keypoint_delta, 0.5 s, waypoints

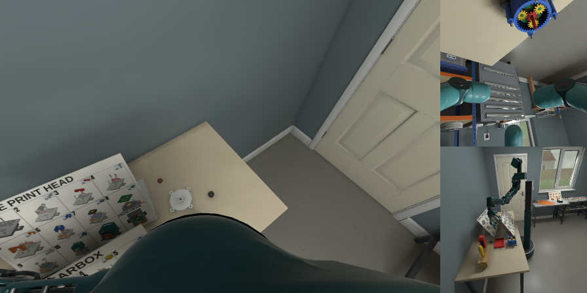R -640 509 -172, -1 74 -67, 72 -46 -52, 46, tips 0 -35 142, 26 15 136, -25 15 136. Base. Camera 785, 0 82 57, 100 0 0

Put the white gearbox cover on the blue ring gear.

R524488620483451449436417456t500504495i500500500m499500500 B500500500
